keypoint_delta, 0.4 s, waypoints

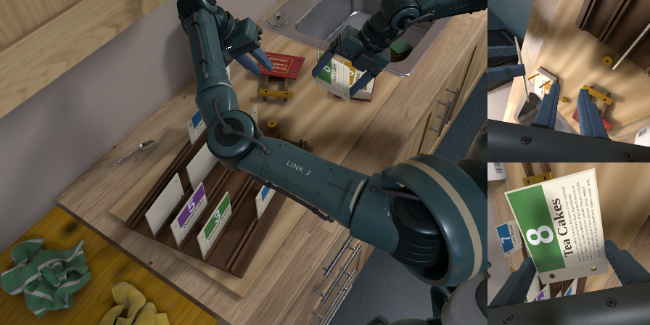R 147 699 823, -54 84 5, 83 54 -13, 89. L -16 654 831, 55 83 10, -82 52 26, 24. Base. Camera 878, -6 76 65, 100 8 0

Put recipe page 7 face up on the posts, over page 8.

R517527632593583503610489479 L410556497436497568443531552 B500500500
